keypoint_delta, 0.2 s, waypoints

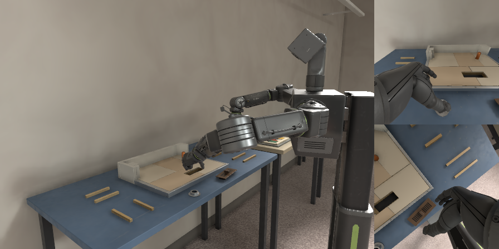R 226 362 1431, -40 64 -66, 33 77 55, 61, tips 13 2 105, 17 76 106, 3 76 105, -11 77 102, -24 79 90. L 22 402 1114, 22 78 59, 93 0 -36, 45, tips 13 0 105, 13 -79 105, 5 -36 62, -8 -34 55, -18 -33 50. Base. Camera 527, 0 19 98, 100 2 0

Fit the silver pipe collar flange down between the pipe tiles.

R498503505501503503498496497t500500499i500500500r500500500l500501500 L498501505496501501504501498t500500500i500500500m500500499r500500500l500500500 B500500500
